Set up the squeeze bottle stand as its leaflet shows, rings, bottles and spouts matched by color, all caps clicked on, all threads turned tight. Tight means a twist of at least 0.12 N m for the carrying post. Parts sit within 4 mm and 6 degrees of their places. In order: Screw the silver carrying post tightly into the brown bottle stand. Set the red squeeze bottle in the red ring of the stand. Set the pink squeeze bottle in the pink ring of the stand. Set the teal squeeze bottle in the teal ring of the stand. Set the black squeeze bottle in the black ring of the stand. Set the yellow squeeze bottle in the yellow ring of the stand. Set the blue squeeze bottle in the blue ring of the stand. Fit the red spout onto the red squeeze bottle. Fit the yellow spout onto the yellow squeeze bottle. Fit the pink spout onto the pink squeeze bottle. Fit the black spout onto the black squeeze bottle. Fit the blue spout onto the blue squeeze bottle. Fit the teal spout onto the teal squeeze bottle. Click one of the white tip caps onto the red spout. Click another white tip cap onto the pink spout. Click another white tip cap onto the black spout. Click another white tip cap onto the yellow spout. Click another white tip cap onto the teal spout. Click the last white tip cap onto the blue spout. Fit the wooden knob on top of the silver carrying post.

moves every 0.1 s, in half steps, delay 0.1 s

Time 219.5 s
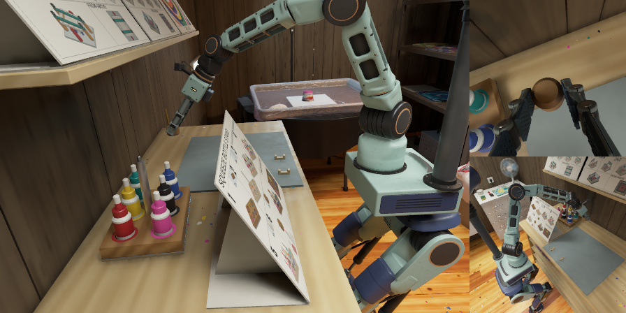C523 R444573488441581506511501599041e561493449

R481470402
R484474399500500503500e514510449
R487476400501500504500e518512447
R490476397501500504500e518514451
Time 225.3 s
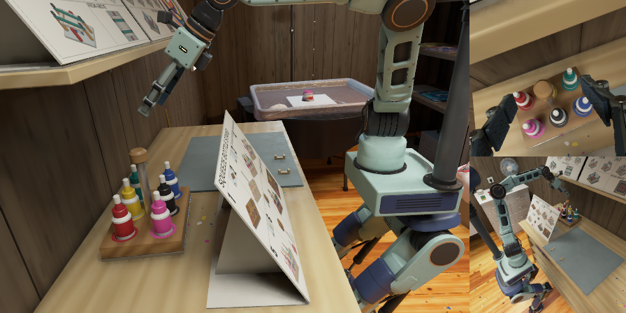C523 R449540428436577508511500599090e581496423

done
